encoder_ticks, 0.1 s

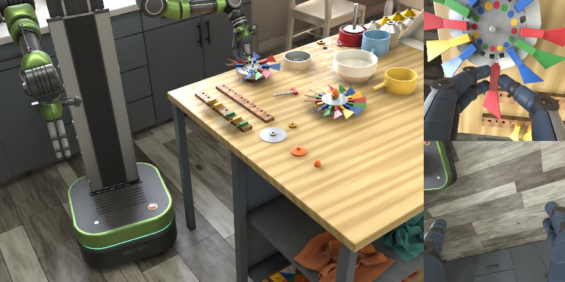R joints -4 55 20 3 -115 5, 659 -171 1046, 0 0 -100, 100 0 0, 126, tips 0 -75 146, 12 74 147, -12 74 147. L joints 91 1 84 38 -80 96, 138 620 913, -3 -1 -100, 98 21 -3, 7, tips 0 13 145, 12 -12 147, -12 -12 147. Torso joints 837. Base. Camera 1911 -129 1810, -78 26 -56, 35 93 -6
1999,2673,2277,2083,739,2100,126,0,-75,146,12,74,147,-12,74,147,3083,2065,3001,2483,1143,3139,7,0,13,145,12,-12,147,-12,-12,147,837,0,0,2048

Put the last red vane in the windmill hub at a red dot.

1999,2675,2273,2082,741,2100,126,0,-75,146,12,74,147,-12,74,147,3096,2078,2947,2484,1167,3104,0,0,2,141,12,-4,144,-12,-4,144,837,0,0,2048
